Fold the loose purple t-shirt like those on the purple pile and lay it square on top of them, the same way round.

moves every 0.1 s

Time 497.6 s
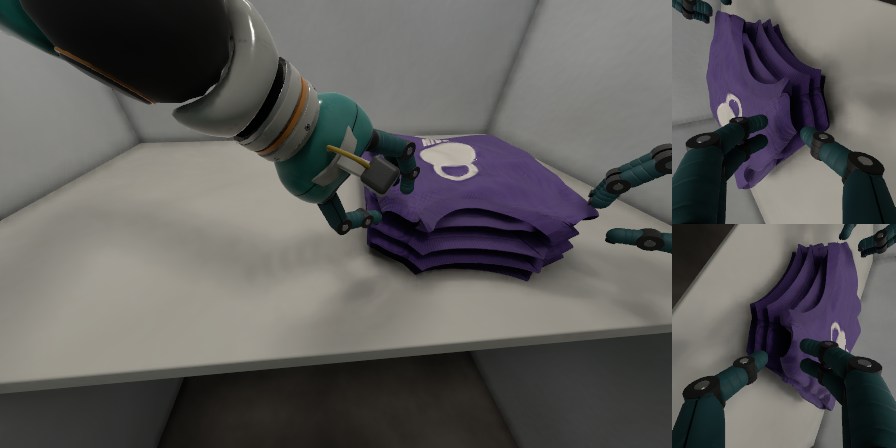C538 R580537297446567551451426546033t500474645i512525647m488525646e634488197 L515536303563567540443574464034t500526646i512475647m488475647e411468293 E510538

R506497497t500498500i500502500m500502500 L491497497499501501500t500502500i500498500m500498500
R505496499499500499500 L492495499
R504494500498500499500t500498500i500502500m500502500 L493492500499502501500t500502500i500498500m500498500
R504491500498500499500 L493491501499502502500
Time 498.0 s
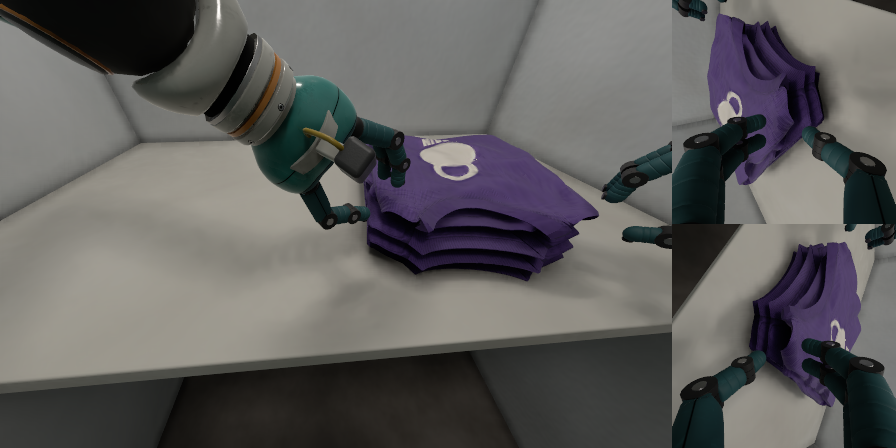C538 R582535297447569550451427548037t500472646i512526647m488527646e635486197 L511533303563568538441573465037t500528646i512473647m488473647e407464292 E510538

R504489500499499498500t500498500i500502500m500502500 L493489500499503502500t500502500i500498500m500498500
R503488501499499498500 L494488500499503502500
R502487501498499498500t500498500i500502500m500502500 L495487501499502503500t500502500i500498500m500498500
R502488501498499498500 L495488501499502503500
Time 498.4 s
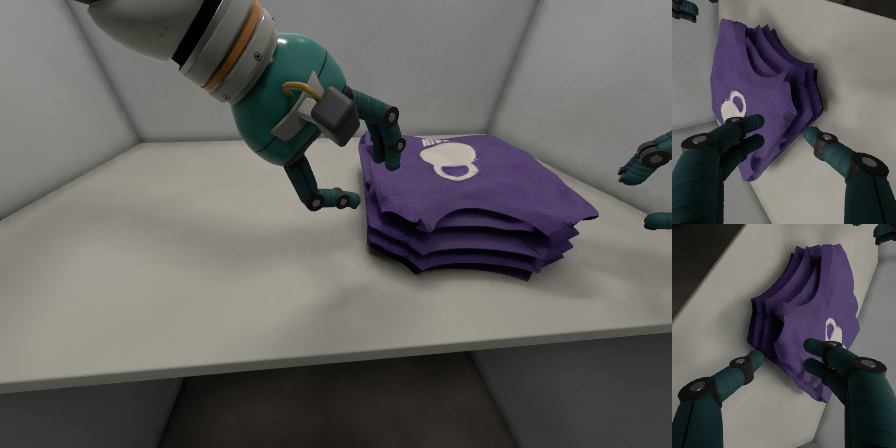C538 R584530297449571547448430549041t500470646i512528647m488528647e636482198 L508528303561571535438570466041t500530646i512471647m488472647e406456290 E510538

R501489502t500498500i500503500m500502500 L496489500499502502500t500502500i500498500m500498500
R500489503499500499500m500502500 L496490501499502502500e499480496
R500489503498499498500t500498500i500503500m500503500 L496490502499502502500t500502500i500497500m500497500
R501489503m500502500 L496489503499502501500
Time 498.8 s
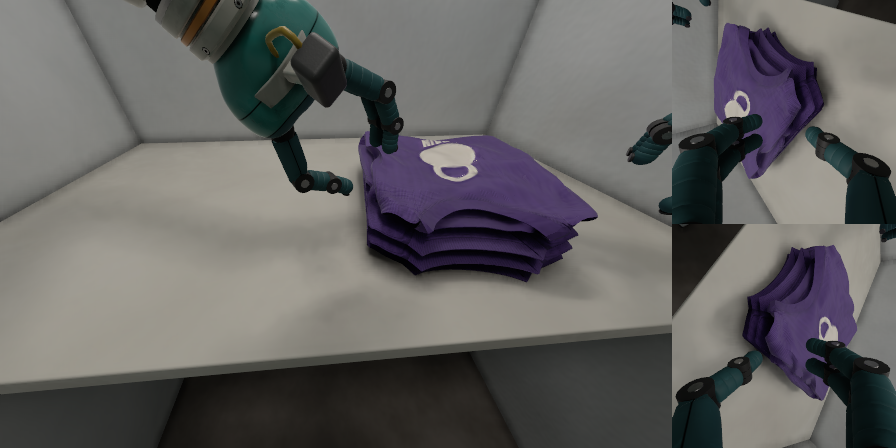C538 R584525301449573545445432549046t500468646i512531647m488531647e636480203 L506524306560573532435568466045t500532646i512469647m488469647e405449290 E510538

R500491504499500499500t500497500i500502500m500503500 L496491503498502502500t500503500i500497500m500497500
R500490505499500498500t500498500m500502500 L497490504499502502500
R501490506498499498500t500497500i500502500m500503500 L497490504499502502500t500503500i500498500m500498500
R501490507m500502500 L497490505499502502500
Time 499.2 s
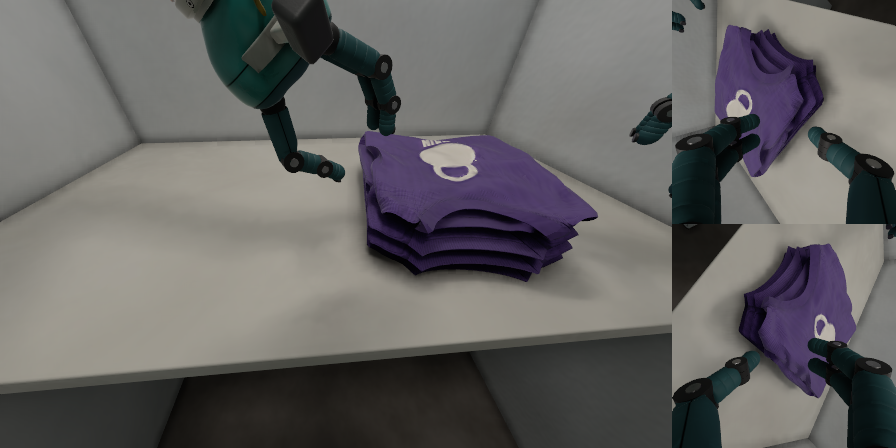C538 R584521303451575543444434550050t500466646i512533647m488533647e636479206 L505520307559576529432566467050t500534646i512467647m488467647e405441288 E510538

R500490507499499499500t500497500i500503500m500502500 L497490506499502501500t500502500i500498500m500498500
R500490507499499498500t500498500 L498491506499502501500m500498500
R500490508t500498500i500503500m500502500 L498491506499502502500t500502500i500497500m500497500
R500490509499500499500m500502500 L498491507499502502500
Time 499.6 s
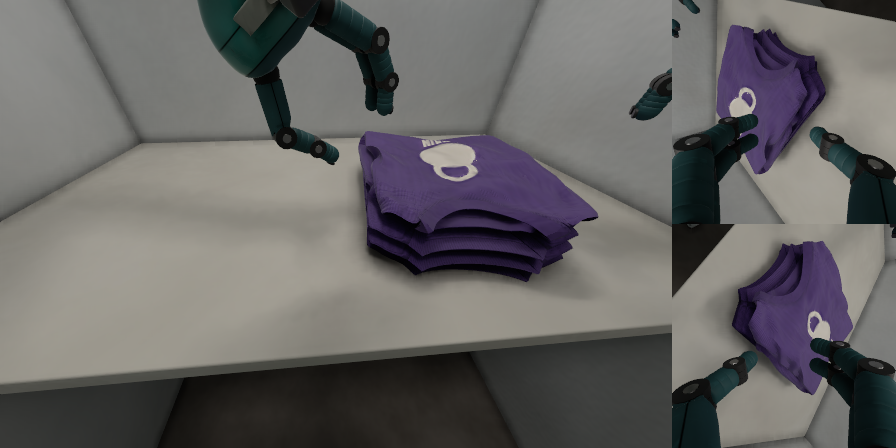C538 R584517306452577542442436550055t500463645i512535647m488535646e635478211 L504516310558577526430564468054t500536646i512465647m488465647e406434286 E510538

R500491509498499498500t500498500i500502500m500503500 L499491507499502502500t500503500i500497500m500497500e509479495
R500491509 L500491507499502502500m500498500
R500492508499500499500t500498500i500502500 L500492506
R501493506 L500494505500501501500
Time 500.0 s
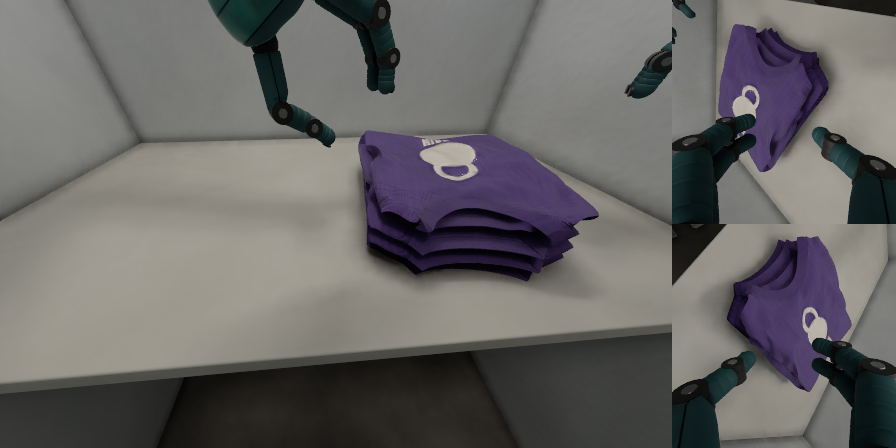C538 R584513310453579540440438551058t500462645i512537647m488537646e634478216 L503512313557579524428562469058t500538646i512463647m488463647e409426284 E510538

R500496504i500501500 L499497504
L500498502
hold
hold
hold
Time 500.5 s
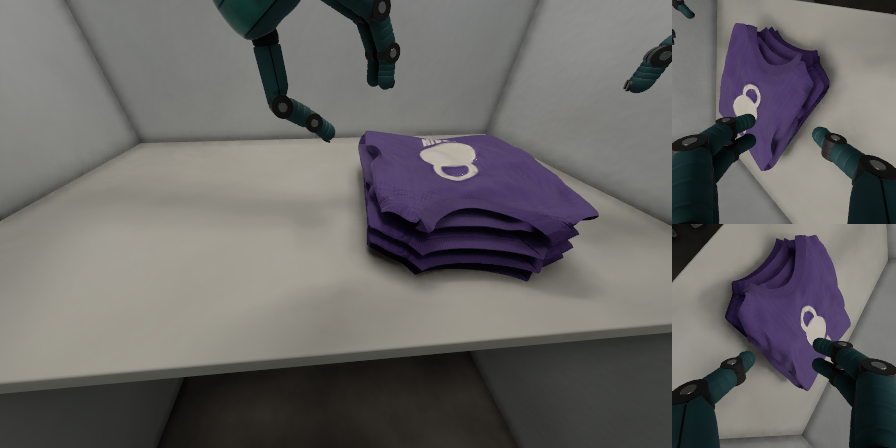C538 R584512311453579540440438551059t500461645i512538647m488537646e634478217 L503512313557579524427561469059t500539646i512463647m488463647e410425284 E510538

R500498499t500499500i500501500m500501500 L499499499t500501500i500499500m500498500
R499496499500501500500t500497500i500503500m500504500 L498497498t500503500i500496500m500496500
R498495498500502500500 L496495497
R497493496500502500500t500496500i500504500m500504500 L495494497t500504500i500496500m500497500
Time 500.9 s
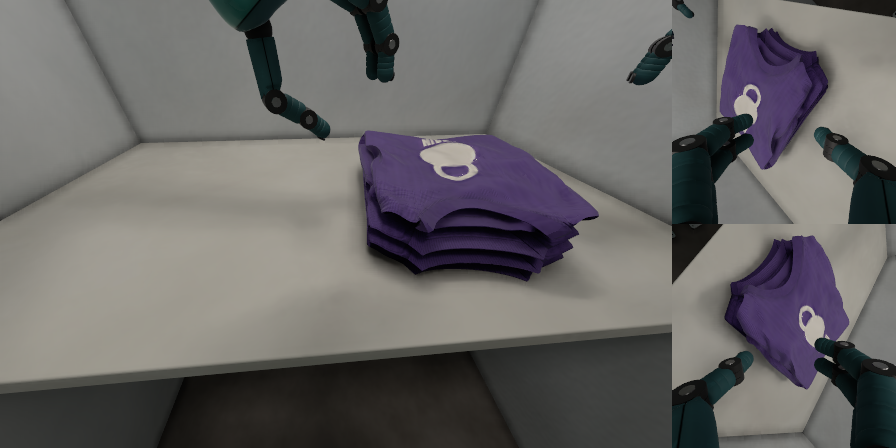C538 R584510310454579541441438552064t500459645i512540647m488540646e634477217 L502510312557579524427561469064t500541646i512460647m488460647e409424283 E510538

R497492495500503500500t500496500i500504500m500504500 L495492496500500499500t500504500i500496500m500496500
R497491495500503500500t500496500i500504500 L495490496t500504500
R496490495501503500500t500495500i500505500m500505500 L494490496t500505500i500495500m500495500
R496490495501504500500 L494491495500499500500m500496500e493493492
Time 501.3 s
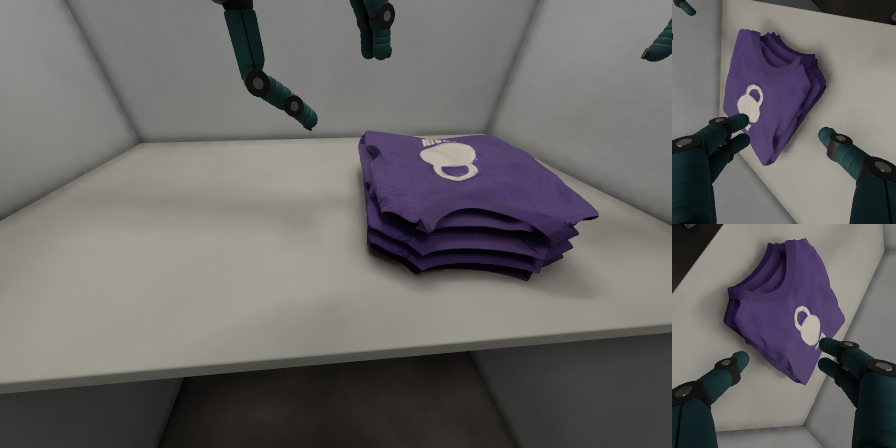C538 R582506308456578544444438555074t500454645i512545647m488545647e635474214 L500506311557578524428562469073t500546646i512455647m488455647e405423280 E510538

R497491495500504501500t500495500i500505500m500506500 L494490495t500505500i500494500m500494500e493492491
R497490495500503501500m500504500 L494490495501499499500t500504500e492494491
R497490495500503500500t500495500i500506500m500506500 L494490496t500506500i500494500m500494500e491495491
R496491495500504500500t500497500i500504500m500503500 L493492496i500496500m500496500e490497492
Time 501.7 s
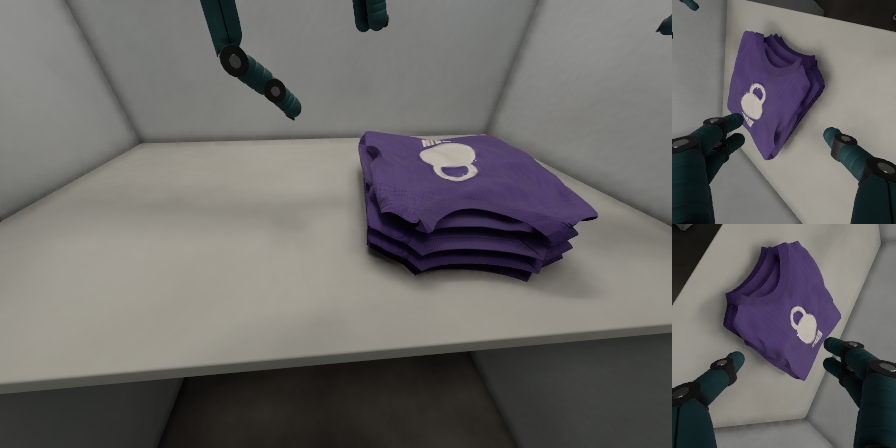C538 R581502306458578546447437558084t500449646i512550647m488550647e636471212 L497502309558578526429563469085t500552646i512450647m488450647e402420276 E510538

R496490496501504500500t500494500i500506500m500506500 L494491496t500505500i500495500m500495500
R496491495501503501500t500497500i500503500m500503500 L494491495500499500500
R497490495500503501500t500494500i500506500m500506500 L494490495t500505500i500494500m500494500
R497490495500503500500t500498500i500503500m500502500 L494490496500500499500t500503500i500497500m500497500
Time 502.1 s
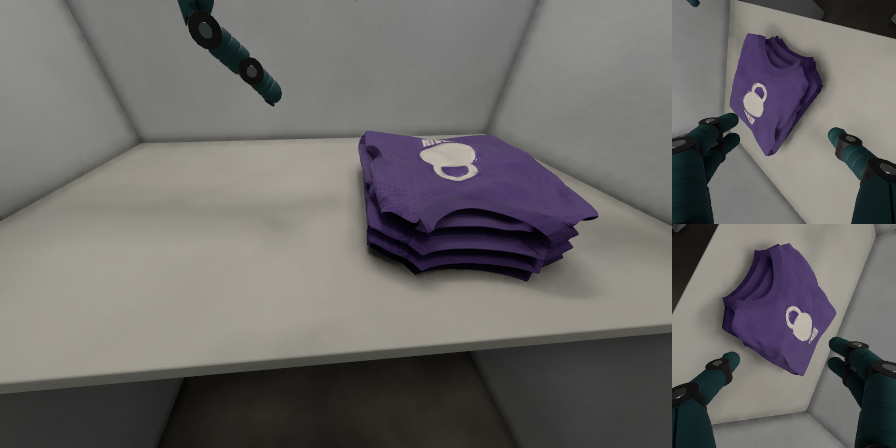C538 R579498304460577549451437560095t500444646i512555647m488555647e636467210 L494498307558577526429563468095t500557646i512444647m488444647e398419272 E510538

R497491496500503500500t500494500i500506500m500506500 L495491496500500499500t500505499i500495499m500495499
R497493496500503500500t500497500i500503500m500503500 L495492497
R498495497500502500500t500496500i500504500m500504500 L497494498t500504500i500496500m500496500
R499496498 L498496498
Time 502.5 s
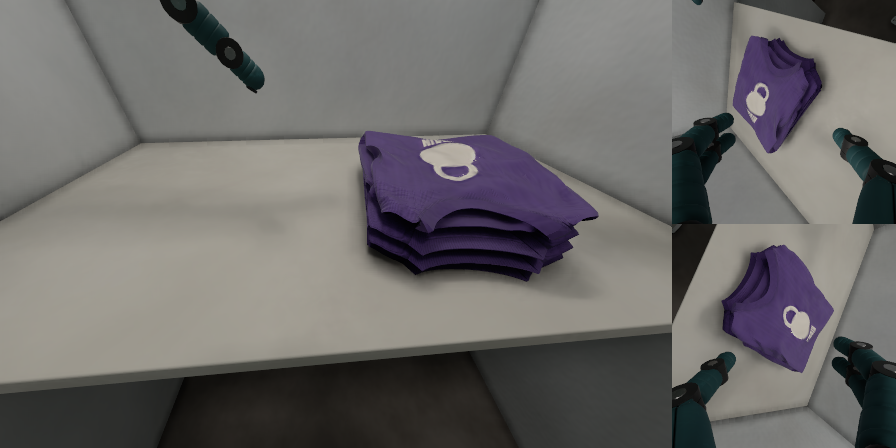C538 R578495302462577551453436561103t500440646i512559647m488559647e636464209 L493495305558577526430564468104t500561646i512440647m488440647e394419270 E510538

R500498499500501500500t500498500m500502500
R500499500
hold
hold
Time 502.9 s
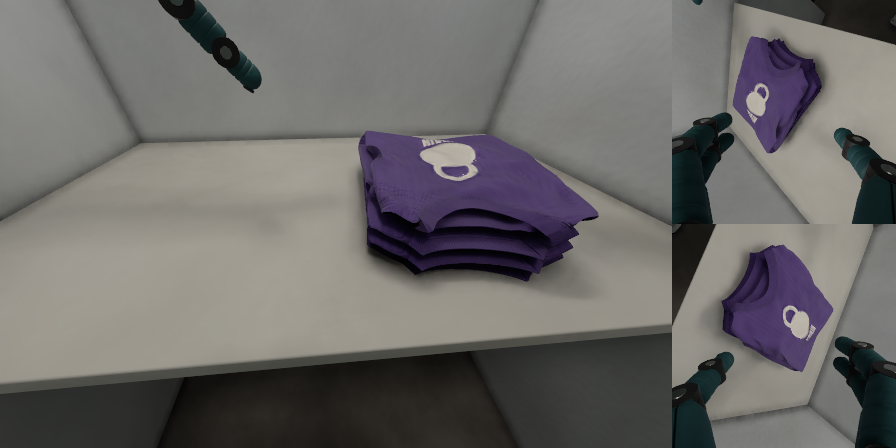C538 R578494302462577551454436562105t500438646i512560647m488560647e636464209 L493495305558577526430564468106t500562646i512439647m488439647e394419269 E510538

hold
hold
hold
hold
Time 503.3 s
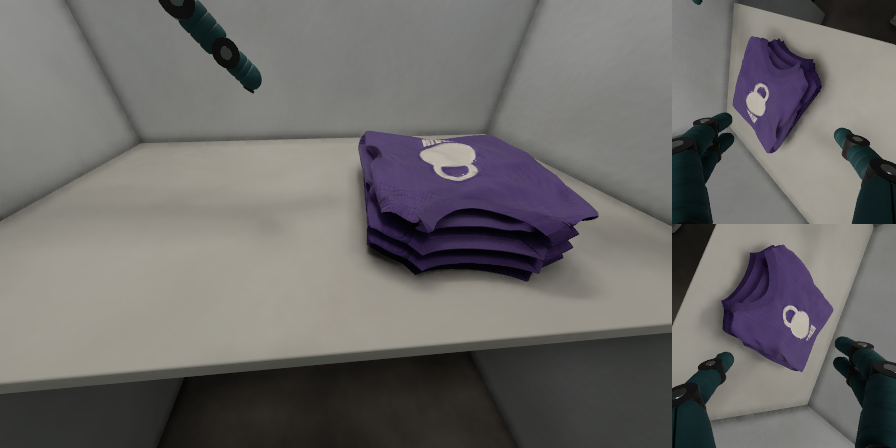C538 R578494302462577551454436562105t500438646i512560647m488560647e636464209 L493495305558577526430564468106t500562646i512439647m488439647e394419269 E510538

hold
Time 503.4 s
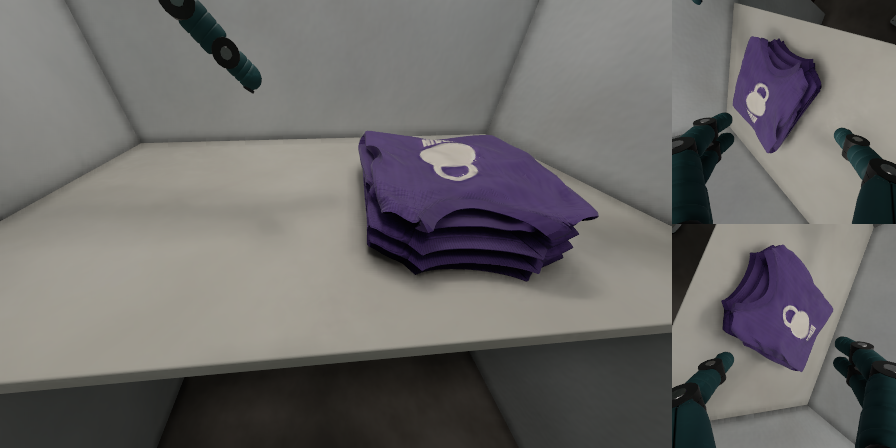C538 R578494302462577551454436562105t500438646i512560647m488560647e636464209 L493495305558577526430564468106t500562646i512439647m488439647e394419269 E510538

hold
hold
hold
hold
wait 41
done
